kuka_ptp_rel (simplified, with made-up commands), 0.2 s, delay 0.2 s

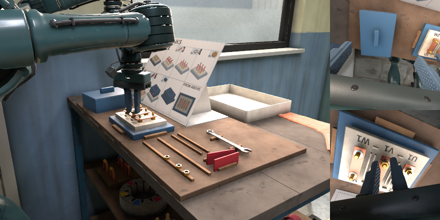R joints 93 0 -101 78 -85 80 -137, 448 72 79, 0 0 -100, -55 83 0, 19. L joints 108 52 -89 84 -81 106 -147, 498 321 266, 0 0 -100, 0 -100 0, 110. Torso joints 389. Base. Camera 79 -711 355, 50 81 -31, 85 -53 0

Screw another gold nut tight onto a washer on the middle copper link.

R: GRIP(7.9)
